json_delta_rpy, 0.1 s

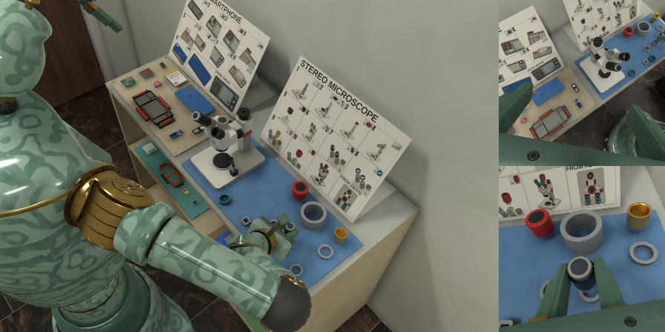R 412 -377 84, 81 -7 -58, -8 -100 0, 28. L 453 175 496, 40 -46 -79, -85 -50 -14, 110. Base. Camera -123 -657 1139, 48 37 -80, 61 -79 0

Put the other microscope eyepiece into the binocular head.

{"right": {"position": {"x": -0.3, "y": 0.4, "z": -0.3}, "grip": 0.00}}
